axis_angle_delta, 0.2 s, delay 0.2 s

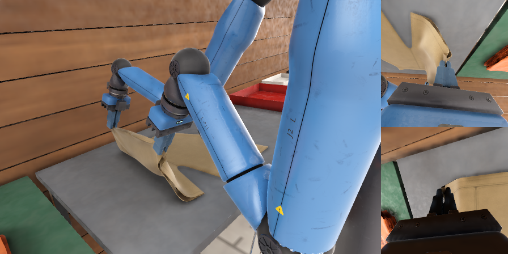R 580 -461 139, 35 0 -94, -63 -74 -23, 9. L 329 -97 200, 40 -31 -86, 71 70 7, 3. Base. Camera 219 450 458, 6 -93 -36, -100 -3 -8

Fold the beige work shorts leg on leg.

right position: -0.2 -0.3 0.0; rotation: 0.66 -0.75 -0.01 0.3; gripper: 0.4
left position: -0.2 -0.3 0.1; rotation: 0.52 -0.85 0.01 0.5; gripper: 0.2
base: -4.7 -5.3 0.0
